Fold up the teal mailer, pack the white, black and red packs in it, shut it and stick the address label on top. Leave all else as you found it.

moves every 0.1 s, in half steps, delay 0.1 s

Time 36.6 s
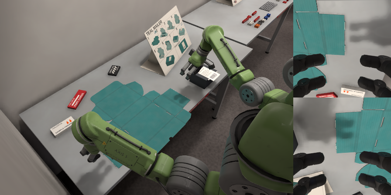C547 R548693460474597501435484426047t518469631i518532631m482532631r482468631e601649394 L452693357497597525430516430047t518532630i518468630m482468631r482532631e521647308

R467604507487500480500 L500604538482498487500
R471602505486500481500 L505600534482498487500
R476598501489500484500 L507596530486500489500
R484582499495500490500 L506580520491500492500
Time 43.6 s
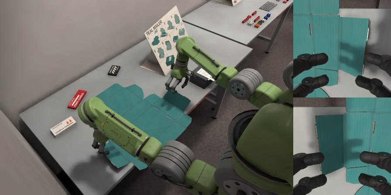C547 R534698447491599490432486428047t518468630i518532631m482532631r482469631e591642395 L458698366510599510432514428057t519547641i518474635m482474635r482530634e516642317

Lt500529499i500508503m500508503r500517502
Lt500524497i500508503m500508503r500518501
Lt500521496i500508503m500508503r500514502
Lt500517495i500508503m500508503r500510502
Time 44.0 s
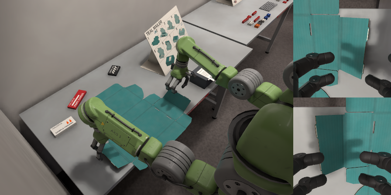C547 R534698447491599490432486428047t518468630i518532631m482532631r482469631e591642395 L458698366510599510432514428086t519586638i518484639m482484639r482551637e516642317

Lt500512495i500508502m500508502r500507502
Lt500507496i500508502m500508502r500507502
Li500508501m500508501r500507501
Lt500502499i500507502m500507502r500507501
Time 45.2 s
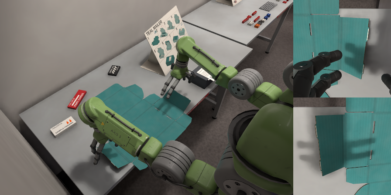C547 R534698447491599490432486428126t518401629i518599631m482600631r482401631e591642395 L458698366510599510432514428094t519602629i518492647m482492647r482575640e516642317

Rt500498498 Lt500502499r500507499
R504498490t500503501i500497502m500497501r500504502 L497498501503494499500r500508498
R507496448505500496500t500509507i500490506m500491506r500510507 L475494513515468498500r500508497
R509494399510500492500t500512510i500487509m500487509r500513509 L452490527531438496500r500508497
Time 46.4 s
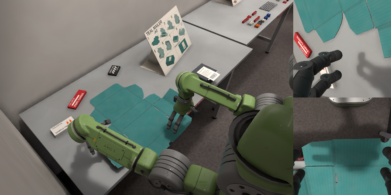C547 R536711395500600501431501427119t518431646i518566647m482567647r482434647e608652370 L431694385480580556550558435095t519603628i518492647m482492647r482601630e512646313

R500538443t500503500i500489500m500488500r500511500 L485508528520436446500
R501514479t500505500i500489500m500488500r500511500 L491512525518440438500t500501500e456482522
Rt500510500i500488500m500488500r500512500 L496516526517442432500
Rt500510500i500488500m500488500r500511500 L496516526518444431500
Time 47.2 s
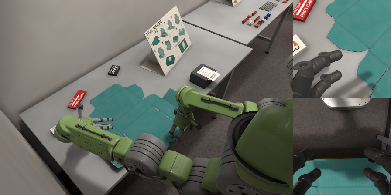C547 R536715390500600500431500427070t518451647i518537647m482538647r482462647e610655368 L428701396504573568597481514095t519603629i518492647m482492647r482604628e494637321

Rt500510500i500495500m500495500r500505500 L498516522517444432500
Rt500510500i500496500m500495500r500505500 L498516522517444432500
Rt500511500 L498516525518444431500
Rt500503499i500494499m500494499r500506499 L498516525517444432500
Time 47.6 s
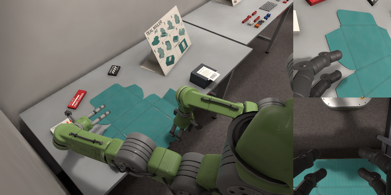C547 R536715390500600500431500427052t518464647i518532647m482532647r482468647e610655368 L427704402508560579564436542094t519603629i518492647m482492647r482604628e488638322

Rt500514497i500477494m500477494r500523494 L501518524517444432500
Rt500504500i500499500m500500501r500501500 L502516523516448437500
Rt500510499i500492498m500492498r500508498 L503510514511466460500
Rt500497501i500512502m500512502r500489502
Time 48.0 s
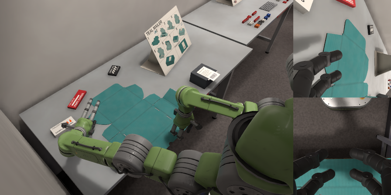C547 R536715390500600500431500427033t518473646i518522645m482522645r482478645e610655368 L426707406503551586522415549094t519603629i518492647m482492647r482604628e487642322

Rm500508501
Rt500496501i500509502 L503498499
Rr500496501
L503498499500500500500
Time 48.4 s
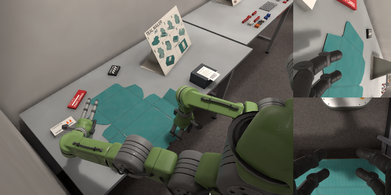C547 R536715390500600500431500427046t518469647i518531647m482531646r482469647e610655368 L426707406503550586522415549094t519603629i518492647m482492647r482604628e488642322

hold
hold
hold
R502500501 L506496499
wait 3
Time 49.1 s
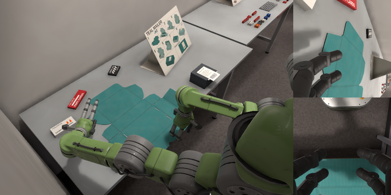C547 R536715390500600500431500427046t518469647i518531647m482531646r482469647e610655368 L426707406503551586522415549094t519603629i518492647m482492647r482604628e488642322

R503522499e497498501 L503510502e499516502
R503540499 L502524504
R503538499 L503532507
R502520501 L501526506
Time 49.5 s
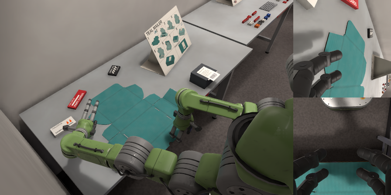C547 R536721390500600500431500427046t518469647i518531647m482531646r482469647e610656368 L426711407504550586522415548094t519603629i518492647m482492647r482604628e487645323

R503514499 L502530504
R504514498 L502528504
R504514498 L502516504
R504514500
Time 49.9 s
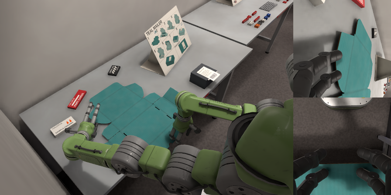C547 R536723390500600500431500427046t518469647i518531647m482531646r482469646e610656368 L426717407504550586522415548094t519603629i518492647m482492647r482604628e485646325

R504510500
hold
hold
hold
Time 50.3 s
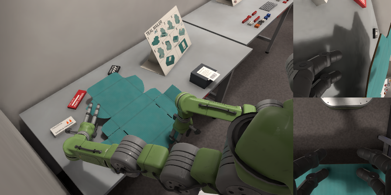C547 R536724391500600500431500427046t518469647i518531647m482531646r482469646e610657368 L426717408503550586522415549094t519603629i518492647m482492647r482604628e485646325

hold
L514498523e512510510
Rm500500501 L526496549
Rr500499501 L533496561499502502500
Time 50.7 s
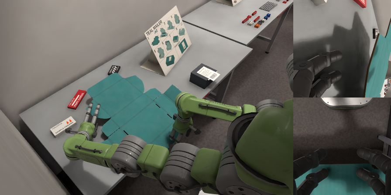C547 R536724390500600500431500427046t518469647i518531647m482531646r482469646e610657368 L428717411503550586522415549094t519603629i518492647m482492647r482604628e486648327

R503498499e497498501 L530488557501504506500e519516526
R494474501e492498502 L533480542503512514500e526526512
R485448502502498501500m500501500r500499500 L531470526506520520500e521522504
R474442507507494511500 L519474512506516516500
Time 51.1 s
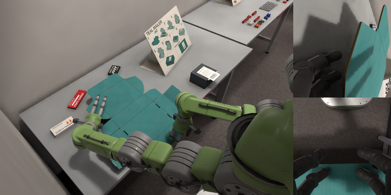C547 R535721391500600500431500427046t518469647i518531647m482531647r482469647e609656369 L434714421505550587530417546095t519603629i518491647m482492647r482604628e491651330

R469456511515490526500 Li500501499
R464476515523484538500 L506494499502502501500i500501498
R460490518528478549500 Li500502498
R458494521532476554500m500499500
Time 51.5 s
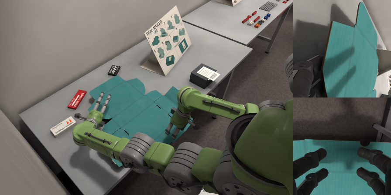C547 R525713394474596513441495420046t518469647i518531647m482532647r482468647e616660366 L435712422508548587537417542094t519603629i518492646m482492647r482604628e491652330

R457496523533474556500
R456496524533474556500 Li500501500
R456498524533476556500 Li500501501
R458502521531478553500 Li500500502
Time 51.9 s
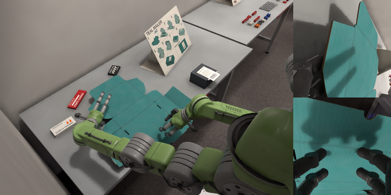C547 R515712400437574525459495409046t518469647i518531647m482531647r482468647e628667363 L435712423508548587537417542094t519603629i518492646m482492647r482604628e491651330

R466508516526482545500 Li500500502
R476516511519488531500
R486526508512494519500 Li500502500
R491536504 Li500503498
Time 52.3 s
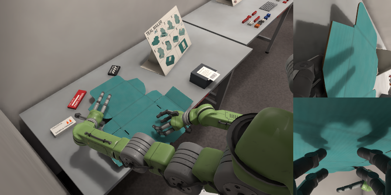C547 R508714402421555526468499405046t518469647i518531647m482531647r482468647e631672362 L435712423508548587537417542096t519603629i518491648m482492647r482604628e491651330

R493536500 L504496498501502503500i500502497
R497526498 L508486498502510511500i500500497
Re497518501 L514474497506518520500i500499497m500502498e501500498
L518464495510528530500m500504497e506504490
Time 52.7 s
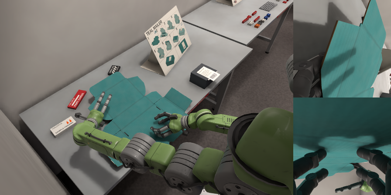C547 R507717403419552527468500405046t518469646i518530646m482531647r482468647e630674362 L437710422510547588546420538096t519603629i518491646m482490648r482604628e491652330

L523458491511534538500i500502499m500506496
Rt501500501 L524454484513540546500i500504501m500508496
Rt502500501 L528450478513546551500i500508501m500509497
L531450470515548552500i500508500m500510497
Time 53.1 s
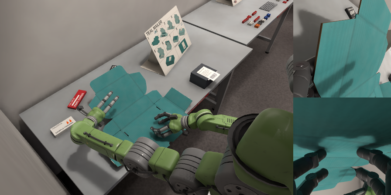C547 R507717403419552527468500405046t518469647i518530646m482531647r482468647e630675362 L441702420518544588573434518095t519603629i518492646m482491646r482604628e494655326

L536452466516548553500i500506501m500509499
Rt502500500i500502501 L541456462518548554500i500501501m500505500
L544458457519548552500i500495502m500501501
L546464453519546548500i500491501m500497501
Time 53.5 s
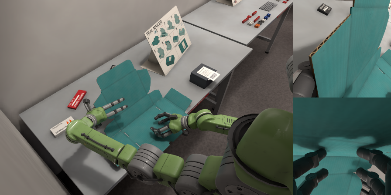C547 R507717403419552527468500405046t518469647i518530646m482531647r482468647e630675362 L449693412530544585593468484090t519603629i518497647m482496647r482604628e498659322

L547470452517542544500i500491499m500495499
L549480448518538542500i500495499m500494499
L550486447518536540500i500501499m500495498
L551496449517534537500i500505499m500500497
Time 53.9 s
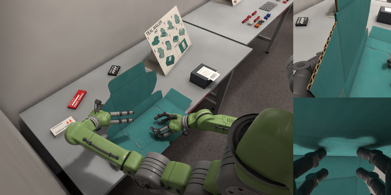C547 R507717403419552527469500405046t519469647i518530646m482531647r482468647e630675362 L459687402538545581590503456099t519603629i518487647m482487648r482604628e505664316

Rt501501500i500503501 L549502453516532534500i500510498m500507496
L546508453516530531500i500513497m500511497
L544512457515528528500i500513497m500506500
L542518460513524527500m500505502
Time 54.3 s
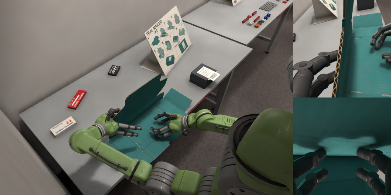C547 R507717403419552527469500405046t519469647i518530646m482531647r482468647e630675362 L469688392544546577574531440091t519602629i518496646m482492644r482604628e512668311

L538520462515522526500i500503498m500502502
L532522468516520524500i500495500m500499502
L527522472515516521500i500491500m500498500
Ri500504502 L523520479510512518500i500491500m500497500
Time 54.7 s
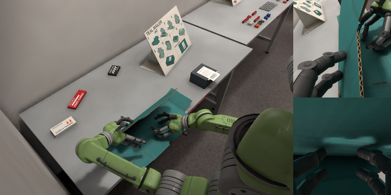C547 R507717403419552527469500405046t519469647i518530646m482531647r482468647e630675362 L477692384546547576555552435092t519603629i518495646m482493647r482604628e519673307

L517516485506510513500i500490501m500497499
L511510490505508508500i500497501m500499498
L506506494i500502501m500502498
Ri500505501 L504504498502502501500m500505498
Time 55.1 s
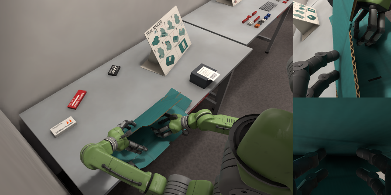C547 R507717403419552527469500405046t519468647i518530647m482531647r482468647e630675362 L480695381547547575548558434098t519603629i518488646m482488646r482604628e521674306

Rt501502500 Lm500509498
L500500500i500502500m500511498
Ri500505501 Lm500510499
Lm500509500
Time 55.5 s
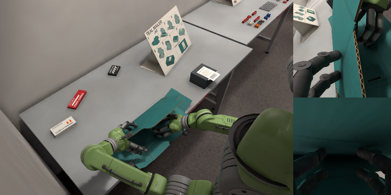C547 R507717403419552527469500405046t519469647i518531647m482531647r482468647e630675362 L480695381547547575547559434095t519602629i518492647m482495646r482604628e521674306

Ri500505501 Lm500504500
Lm500499500
Lm500493499
Lm500491499
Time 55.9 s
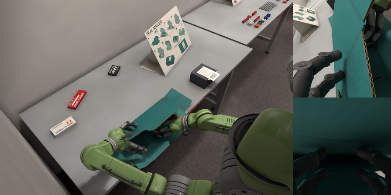C547 R507717403419552527469500405046t519469647i518531647m482531647r482468647e630675362 L480695381547547575547559434095t519603629i518492647m482496647r482604628e521674306

Lm500491499
Lm500492499
Lm500498500
L498502499i500501500m500503501
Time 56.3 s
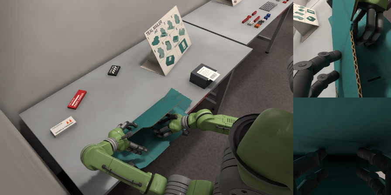C547 R507717403419552527469500405046t519469647i518531647m482531647r482468647e630675362 L480695381547547575547559434095t519603629i518491647m482486646r482604628e521674306

Ri500506501 L497502501i500502499m500506501
L497502501i500503499
Li500504499
Lm500503500
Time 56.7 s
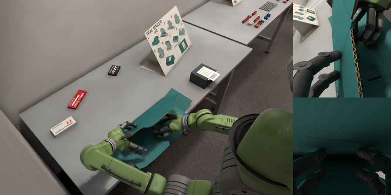C547 R507717403419552527468500405046t519469647i518531647m482531647r482468647e630675362 L479695381547547575547558434094t519602629i518492646m482490647r482604628e521674306

Lm500504499
L493492507496496495500t500468517i500468501m500471501r500465519
L477478521488486481500t500461518i500462501m500464500r500459519
L460466541481476467500t500466512i500468499r500465513
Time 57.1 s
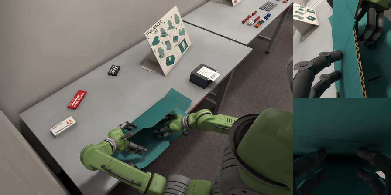C547 R507717403419552527468500405046t519469647i518531647m482531647r482468647e630675362 L478694382546547575550556434090t519586641i518480648m482479648r482587640e519673307

L445462557474468455500t500481502i500485498r500481503
Rt501501500 L434468567473462450500t500485500r500487501
Rt500501499 L428480573474458448500t500484500r500487500
L429496571475456446500t500485498r500488500
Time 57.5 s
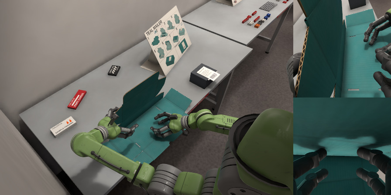C547 R507717403419552527468500405046t518469647i518531647m482531647r482468647e630675362 L464687397544545578581517444080t519552647i518456647m482456647r482555647e506664315

L431508568476452447500t500489495r500488499
R504516498t501501500i500506501 L436506542480458457500t500492494r500488494
L437488491489476476500t500494492r500487489
L446476461t500495493r500488485
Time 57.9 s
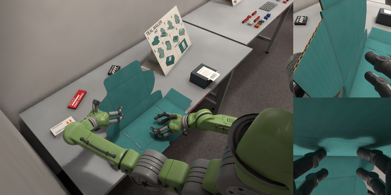C547 R507717403419552527468500405046t518469646i518531646m482531647r482468647e630675362 L452688406537544582593485466067t519539641i518456646m482456647r482541643e496657320

Rt501500500i500506501 L470484469r500496493
Lt500498498r500497495
Lt500499499r500499498
hold
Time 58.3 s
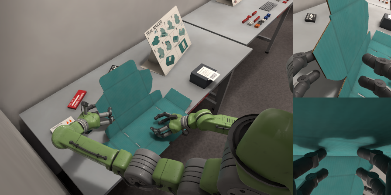C547 R507717403419552527468500405046t518469646i518531646m482531647r482468647e630675362 L446685401536544582593484467063t519535635i518456646m482456647r482532632e494655318

Rt501500501 Lt500499503i500505500m500505500r500498500
Lt500492503i500522496m500522497r500487496
Lt500501501i500505493m500504494r500501500
R500500500500500500500i500506502 Lt500501495i500505486m500504486
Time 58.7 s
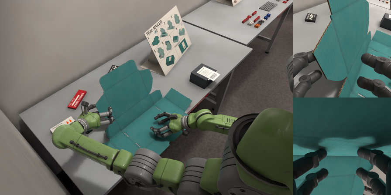C547 R507717403419552527468500405046t518470646i518531646m482531647r482468647e630675362 L446685401536544582593484468047t519531638i518467645m482467646r482525629e494655318

Lt500503495i500497489m500499486r500507501
Lt500500496m500499493
Ri500501500 Lt500499498i500501496m500500496r500501500
Rt500499500 Lt500499498
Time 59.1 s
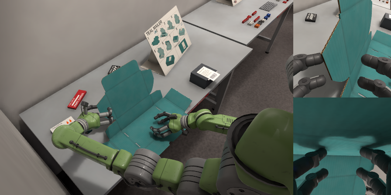C547 R506717403419552527468500405050t519469647i518536648m482531647r482468647e630675362 L446686401536544582593484468051t519533632i518467633m482467632r482532630e494655318

R503498499500500500500i500499500 Lt500493501i500511497m500511496r500490497
Ri500498500 Lt500485498i500523490m500523490r500478491
Rt499500500i500497499 L503498499t500479493i500531483m500531483r500468483
Ri500496499 Lt500484489i500522487m500522488r500479488
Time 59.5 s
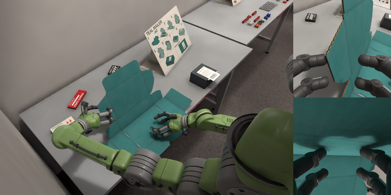C547 R506717403419552527468500405050t519469647i518534648m482531647r482468647e630675362 L446685401536544582593484468015t519518629i518488623m482488622r482512622e494655318

Rt500499500i500498499m500501500r500499500 Lt500511501i500484508m500483508r500517508
Rt500493500i500505500m500507500r500494500 L484488480t500517505i500475511m500476511r500523511
Rt500488500i500511500m500512500r500488500 L462476455499500502500t500518506i500470510m500472510r500528510
Rt500484500i500516500m500517500r500484500 L477476436488510511500t500508502i500487503m500487503r500512503
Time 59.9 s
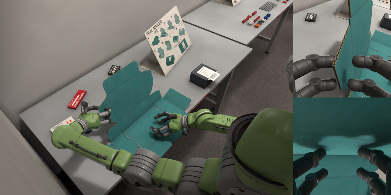C547 R506717403419552527468500405054t519465647i518535647m482534647r482465647e630675362 L444684398536544582593484468037t519527630i518474630m482475630r482526630e492653317

Rt500483500i500518500m500518500r500482500 L519490425471524527500i500498500m500497500r500502500
R503488499498502496500 L561506422456538540500i500503499
R505476503495504490500m500507499 L585514421446546549500t500499500r500498499
R498476518484512476500 L599518430444546552500
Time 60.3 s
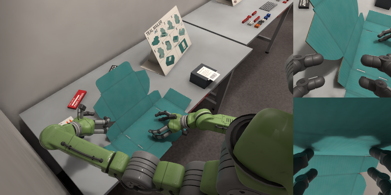C547 R506716403420554527467500405091t518446647i518553647m482553647r482447647e629674362 L449684382537568563588495453049t519533631i518467631m482467631r482533631e499652315

R485486538473522460500 L603522442445542550500m500501500
R478494550468530446500 L608528471446532544500
R476498556466534441500 L616532504449518539500
R476498556466534441500 L621538522460508536500
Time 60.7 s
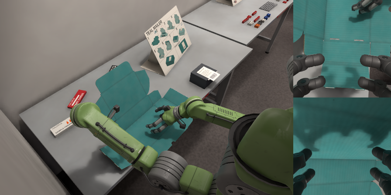C547 R503715412449582525449495414093t518446647i518554647m482554646r482446647e607670370 L473690372516597519574501433048t519532631i518468631m482468631r482532631e520656316

R477496554468532442500e406466540 L623542526472502537500e604512481
R485502543475526453500e375442559 L614554510491500537500e602524446
R490512527481516467500 L600562488510500537500e597554410
R496520514488510481500 L593572469525500535500
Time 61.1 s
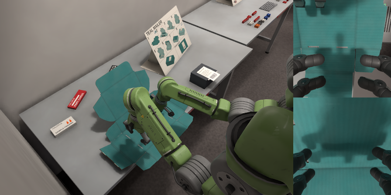C547 R500716421481597516433499426093t518446647i518554647m482554646r482446647e582660381 L492700375492599509572512432048t519532631i518468631m482468631r482532631e542664306

R501532503 L591578461535500539500
R500526500e492490505 L574562466532500535500
R504520498e499492502 L539534480519502519500
Rt500501500
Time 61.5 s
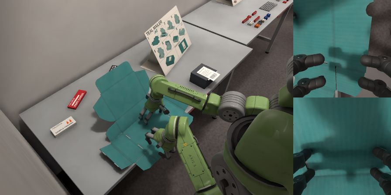C547 R500720422485598513431499428094t518445647i518555647m482554646r482446647e579658383 L509713369468590530565544438048t519532631i518468631m482468631r482532630e554673280

hold
hold
Rt500502500i500499500
L503502499
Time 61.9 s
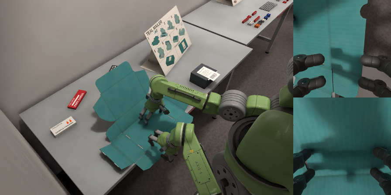C547 R500720422486598513431499427094t518445646i518555646m482554646r482446647e579658383 L508713369468590530565544438048t519532631i518468631m482468631r482532631e554673280

L506522502500498500500
L510548504500496500500
Ri500498501 L512562503500496500500
Rt500503501 L511560505500496500500
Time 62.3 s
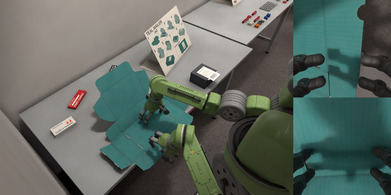C547 R500720422486598513431500428094t518445646i518555646m482554646r482446647e579658383 L510722369467590529566544439048t519532631i518468631m482468631r482532631e554674279

L497538512
L479512522
Ri500497502 L474490526
L477482521
